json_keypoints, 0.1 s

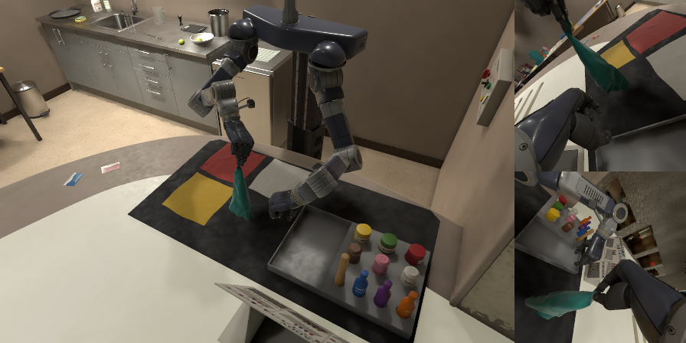R 487 178 304, 33 8 -94, 10 99 12, 0, tips 14 40 125, 17 50 125, 7 45 63, -10 43 56, -22 42 51. L 478 349 158, 1 -2 -100, -40 92 -2, 23, tips 15 -20 124, 15 -73 125, 6 -44 74, -10 -41 66, -21 -39 60. Base. Camera 1011 797 989, -51 -53 -67, -69 72 -4
{"right": {"points": [447.1, 168.6, 416.3, 485.9, 168.4, 302.3, 487.9, 188.2, 304.7], "thumb": [13.9, 40.1, 125.0], "index": [16.8, 50.1, 125.2], "middle": [6.6, 44.9, 62.7], "ring": [-10.2, 43.0, 55.9], "little": [-22.0, 41.9, 50.6]}, "left": {"points": [476.3, 351.3, 278.3, 469.1, 369.2, 157.9, 486.3, 329.7, 158.7], "thumb": [15.2, -20.3, 124.0], "index": [15.3, -73.0, 125.2], "middle": [6.5, -43.7, 74.0], "ring": [-9.8, -40.5, 65.6], "little": [-21.4, -38.9, 59.5]}, "base": [0.0, 0.0, 0.000]}

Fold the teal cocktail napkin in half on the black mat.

{"right": {"points": [446.8, 168.7, 416.3, 485.9, 168.3, 302.4, 487.9, 188.1, 304.8], "thumb": [17.6, 64.6, 114.5], "index": [21.3, 27.9, 115.0], "middle": [6.6, 44.7, 62.9], "ring": [-10.7, 43.3, 55.5], "little": [-21.6, 41.9, 50.5]}, "left": {"points": [476.3, 351.2, 278.3, 469.1, 369.1, 157.9, 486.2, 329.7, 158.7], "thumb": [15.2, -20.4, 124.0], "index": [15.3, -72.8, 125.2], "middle": [5.7, -44.0, 73.6], "ring": [-9.9, -40.6, 65.7], "little": [-21.2, -38.9, 59.5]}}
